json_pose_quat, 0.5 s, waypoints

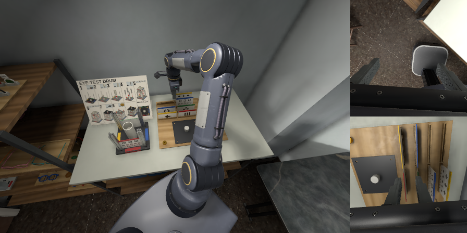R 474 -445 1050, 0 0 -100, 84 -55 -1, 26. L 423 331 1173, 0 0 -100, 0 -100 0, 110. Base. Head -42 52. Camera 28 -51 1601, 46 -41 -79, -67 -74 0
{"right": {"position": [0.474, -0.445, 1.050], "rotation": [0.003, -0.879, -0.476, 0.000], "gripper": 0.026}, "left": {"position": [0.423, 0.331, 1.173], "rotation": [0.000, 1.000, 0.000, -0.001], "gripper": 0.110}, "base": [0.000, 0.000, 0.000], "head": [-0.736, 0.907]}

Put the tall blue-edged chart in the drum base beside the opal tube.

{"right": {"position": [0.482, -0.558, 1.001], "rotation": [-0.001, -0.882, -0.471, -0.001]}, "left": {"position": [0.423, 0.330, 1.174]}}
